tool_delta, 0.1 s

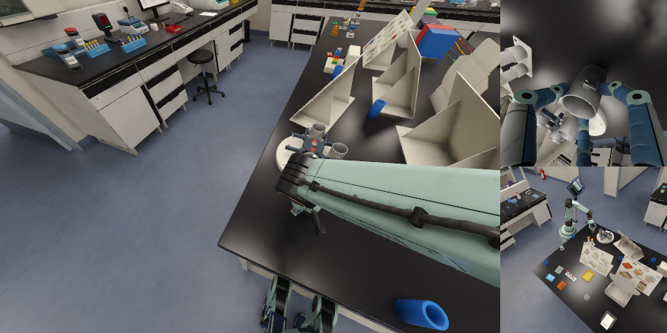R 183 465 222, 38 88 28, -88 25 41, 51, tips 0 -32 146, 27 16 146, -31 18 147. Base. Head 23 53. Camera 549, 0 80 60, 100 0 0

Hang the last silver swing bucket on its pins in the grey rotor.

R495496487500500500485t500521492i475484488m530483485 B500500500
